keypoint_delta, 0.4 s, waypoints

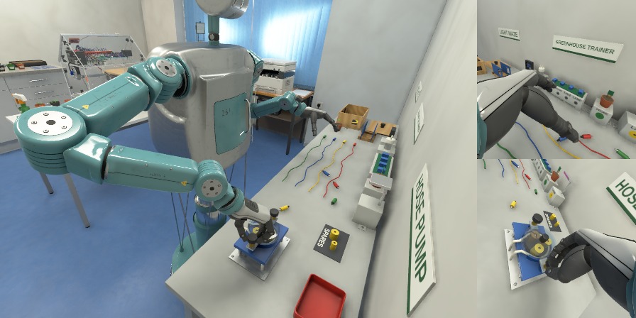R 53 465 409, 0 100 0, 99 0 10, 19, tips 16 30 124, 24 65 125, 5 64 125. L 403 373 932, 33 63 -70, -93 11 -34, 96, tips 15 12 123, 21 -106 124, 4 -106 125. Base. Camera 575, 2 49 87, 100 -4 0

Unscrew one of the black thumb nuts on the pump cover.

R501500501520500485479500510t500513496i499493498m500495498 L500500500 B500500500
